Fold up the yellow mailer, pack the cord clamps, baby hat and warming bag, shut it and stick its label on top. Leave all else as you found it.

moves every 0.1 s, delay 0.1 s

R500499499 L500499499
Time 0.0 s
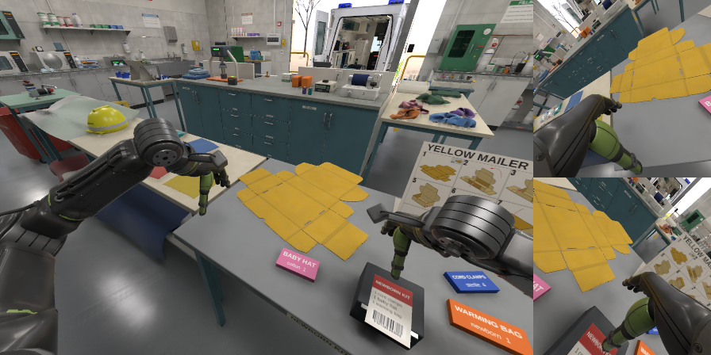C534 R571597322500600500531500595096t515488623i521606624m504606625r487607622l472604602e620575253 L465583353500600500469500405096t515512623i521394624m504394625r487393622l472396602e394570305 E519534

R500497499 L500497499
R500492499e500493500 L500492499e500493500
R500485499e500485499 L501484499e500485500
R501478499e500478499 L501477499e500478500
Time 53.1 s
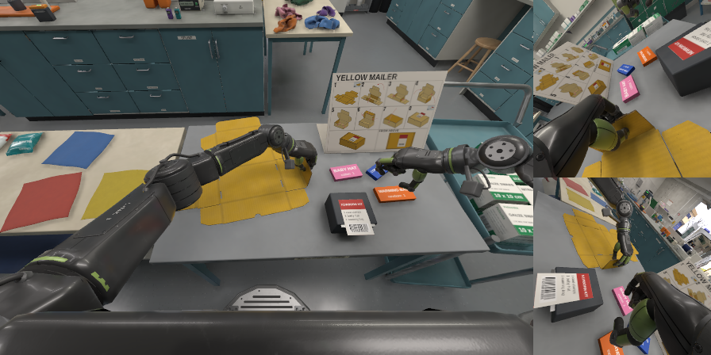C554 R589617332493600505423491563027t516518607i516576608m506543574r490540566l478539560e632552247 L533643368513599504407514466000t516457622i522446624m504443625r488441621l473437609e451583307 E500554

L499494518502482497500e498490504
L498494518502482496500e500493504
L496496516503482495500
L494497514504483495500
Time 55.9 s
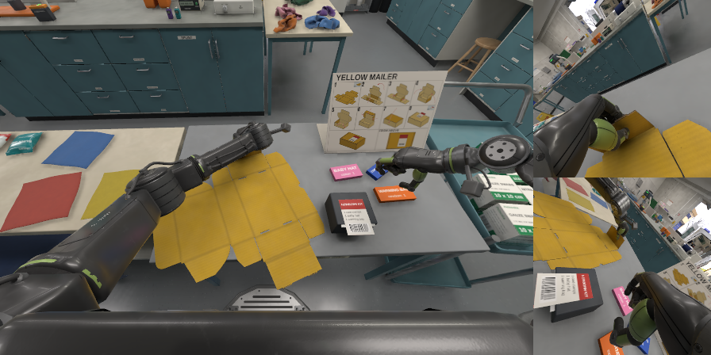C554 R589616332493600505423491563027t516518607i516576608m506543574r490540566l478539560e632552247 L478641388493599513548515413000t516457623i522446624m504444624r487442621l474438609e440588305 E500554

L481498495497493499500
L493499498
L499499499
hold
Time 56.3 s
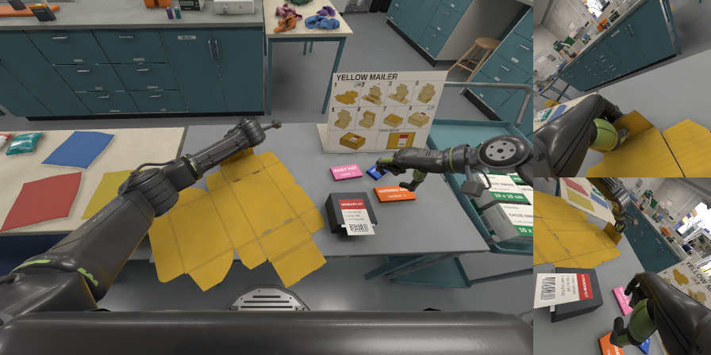C554 R589616332493600505423491563027t516518607i516576608m506543574r490540566l478539560e632552247 L473641387493599510553512416000t516457623i522446624m504444624r487442621l474438609e437588305 E500554

Lt502482491i498512495m501506497l499500500
Lt501494497i499504498m500502499r500501500l499500500
Lt500501500i501499500m500499500r500499500l500499500
Lt500503500i501497500m500497500r500496500l501496500
Lt500504500i501495500m500495500r500495500l501494500
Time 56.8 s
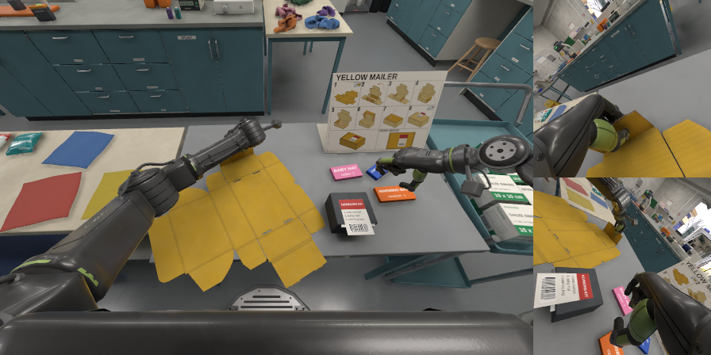C554 R589616332493600505423491563027t516518607i516576608m506543574r490540566l478539560e632552247 L473641387493599510553512416002t516460623i522444624m504442625r487440621l473437609e437588305 E500554

Lt500517501i500484500m500486500r500490500l500489500
Li500486501m500488501r500490500l499492500
Li499491501l499495500
hold
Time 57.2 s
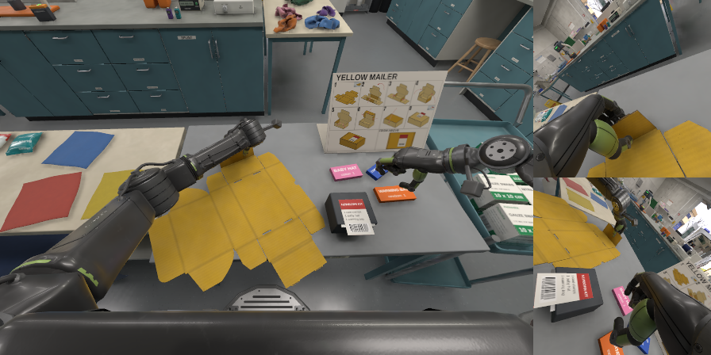C554 R589616332493600505423491563027t516518607i516576608m506543574r490540566l478539560e632552247 L473641387493599510553512416031t515475624i522429625m504429625r487429621l473427609e437588305 E500554

Lt500502501
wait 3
L499497499
L499493498
L500482497e496492504
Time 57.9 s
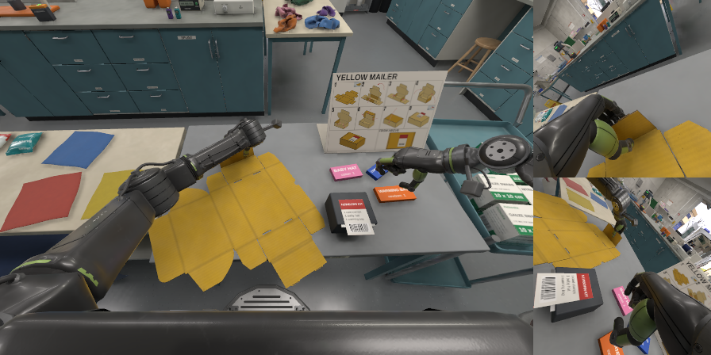C554 R589616332493600505423491563027t516518607i516576608m506543574r490540566l478539560e632552247 L473640387493599510553512416034t515477625i521429625m504429625r487428621l473427609e437588305 E500554

L500472496e494488506
L501464496
L501465495
L501477496
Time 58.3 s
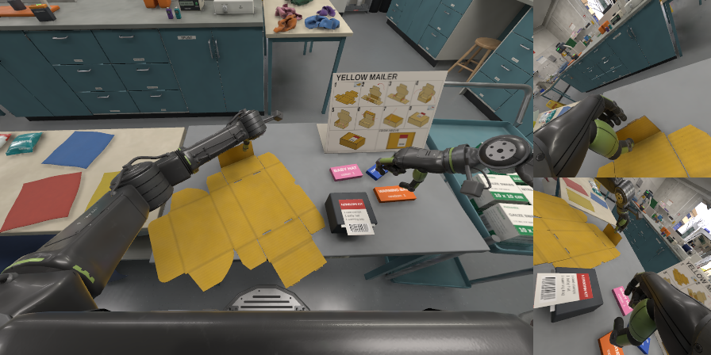C554 R589616332493600505423491563027t516518607i516576608m506543574r490540566l478539560e632552247 L474628386493599510553512416034t515477625i521429625m504429625r487428621l473426609e434583307 E500554

L499491498
hold
hold
hold
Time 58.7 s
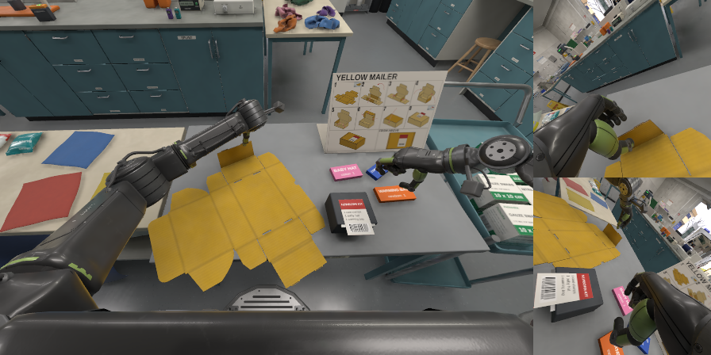C554 R589616332493600505423491563027t516518607i516576608m506543574r490540566l478539560e632552247 L474625385493599510553512416034t515477625i521429625m504429625r487428621l473426609e434582307 E500554

hold
B498503500
B491510502
B482520504
B472530506
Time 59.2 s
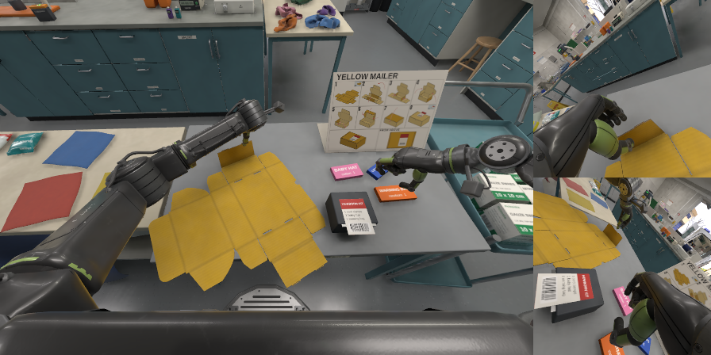C554 R588617331493600505423491563027t516518607i516576608m506543574r490540566l478539560e629552244 L474625385493599509553512416034t515477625i521429625m504429625r487428621l473426609e430582304 E500554

L495497495 B465538507
B461544508
B459546508
B460544508
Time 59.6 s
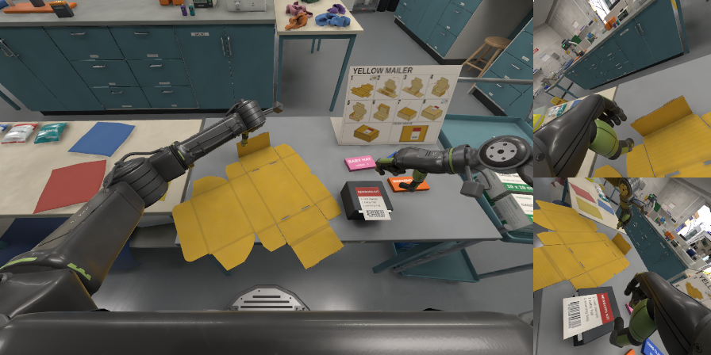C554 R588616332493600506423491563027t516518607i516576608m506543574r490540566l478539560e630552245 L474625385493599510553512416034t515477625i521429625m504429625r487428621l473426609e431583305 E500554

B463540507
B469534506
B477526505
B486516503
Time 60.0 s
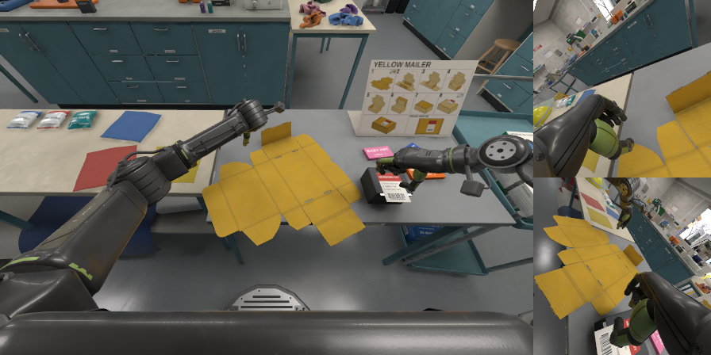C553 R589616333493600506423491563027t516518607i516576608m506543574r490540566l478539560e632553247 L475625386493599510553512416034t515477625i521429625m504429625r487428621l473426609e434582307 E500554

hold
hold
hold
hold
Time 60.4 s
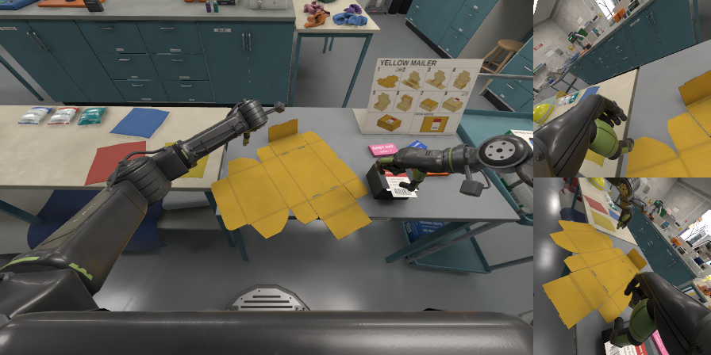C554 R589617332493600505423491563027t516518607i516576608m506543574r490540566l478539560e633553247 L475625386493599510553512416034t515477625i521429625m504429625r487428621l473426609e435582308 E500554

hold
hold
hold
hold
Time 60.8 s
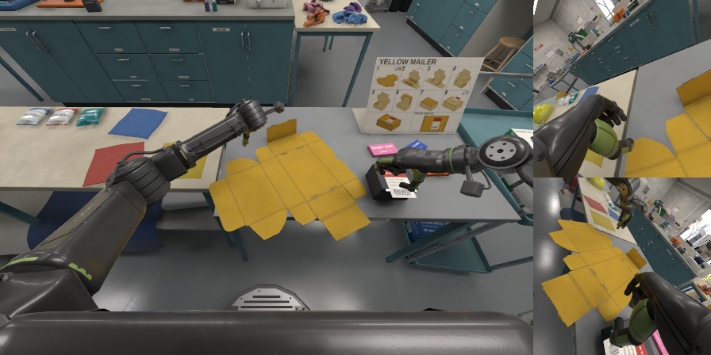C554 R589616332493600506423491563027t516518607i516576608m506543574r490540566l478539560e632552247 L474625385493599510553512416034t515477625i521429625m504429625r487428621l473426609e434583307 E500554

hold
hold
Lt501500500i500499500
Lt520491499i501488501m500492502r500498501
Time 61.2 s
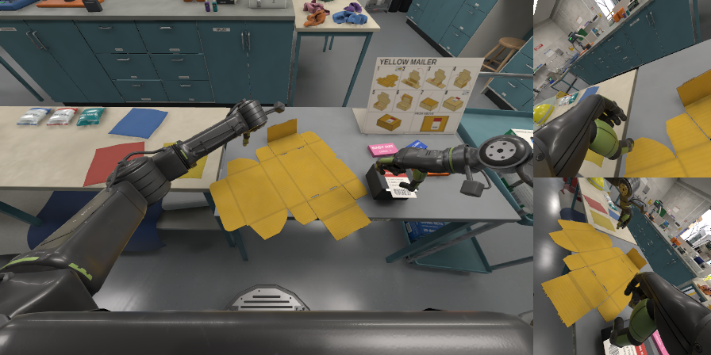C554 R589617332493600505423491563027t516518607i516576608m506543574r490540566l478539560e632552247 L475625385493599510553512416034t515477625i521429625m504429625r487428621l473426609e434582307 E500554

Lt543471489i503457494m500474504r499483502l498493500
Lt549451473i504441480m500441493r498461498l494481497
Lt528440460i504452477m501431476r497446487l490467489
Lt495444459i502475483m501456479r496448476l491464482
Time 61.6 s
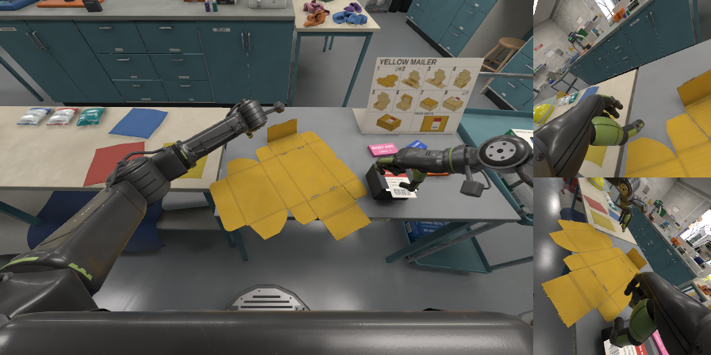C554 R589616332493600505423491563027t516518607i516576608m506543574r490540566l478539560e632552247 L474625385493599510553512416046t567441608i525377614m504383626r486399623l468413608e434582307 E500554

Lt486467475i501490492l494473481
Li501493492m500492492r499487488
Lt494497499i501495494r500496495l499494493
Rt501500500i500500501
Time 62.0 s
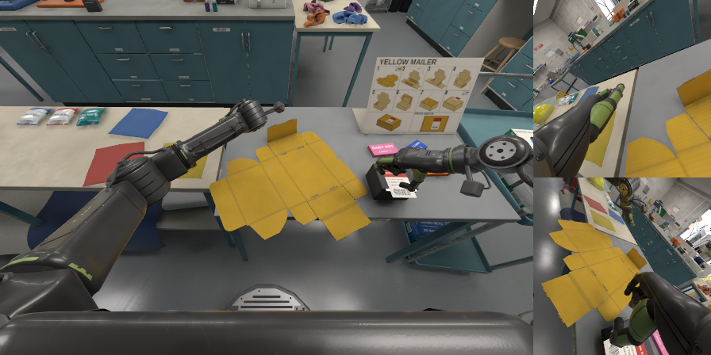C554 R589616332493600505423491563027t516518607i516576608m506543574r490540566l478539560e632552247 L475625385493599510553512416028t558397575i526359600m504350605r482357600l461380588e434582307 E500554

Rt502497505i500504507m500500506r500499502
Rt503489514i501515515m499508528r500497515l501497507 Lr500499499
Rt500479516i502524515m498535546r498516543l500503531
Rt498475510i504522507m498559540r496551552l496531547
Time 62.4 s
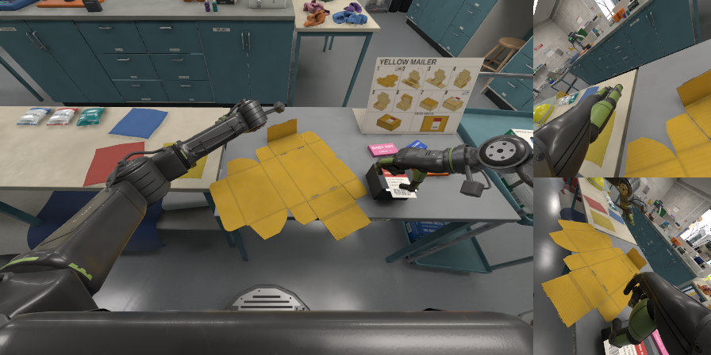C554 R589616332493600505423491563042t518510617i516588621m505546594r490537577l479536565e632552247 L475625385493599510553512416029t555396575i527357597m504347602r482355597l460378585e434582307 E500554

Rt499482502i502511500m499552520r497565535l493565532
Rt498492499i503503499r500543511l494555511
Rt499497499m500510499r501519498l497530496
Rt499499500m500504500r500509498l499511495
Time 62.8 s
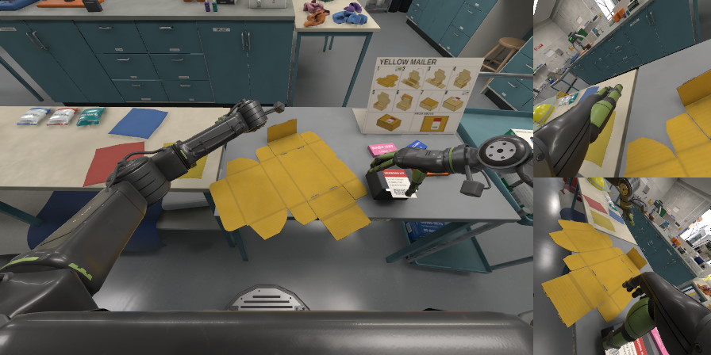C554 R589616332493600505423491563096t516489623i520602625m504604625r487599623l473596606e632552247 L474625385493599510553512416029t555396575i527357597m504347602r482355597l460378585e434582307 E500554

Rr500507499l499506497
hold
hold
R494507492504506502500t500509501i500492500m500490500r500490500l500491504 L504500494498508501500
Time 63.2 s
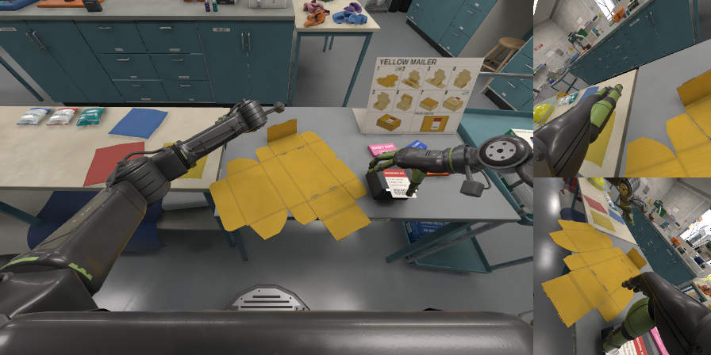C554 R589616332493600505423491563096t515488623i521602625m504607625r488607622l472603603e632552247 L474625385493599510553512416029t555396575i527357597m504347602r482355597l460378585e434582307 E500554

R488515485507511505500t500511501i500490500m500488500r500488500 L509501490496515503500
R486518480509513506500t500514501i500489500m500489500r500489500l500489505 L512502487496518504500
R486517481509513506500t500513500i500490499m500488500r500489500l500487502 L512501488496518503500
R490513486507510504500t500513500i500489500m500488500r500489500l500488501 L508501491497513502500
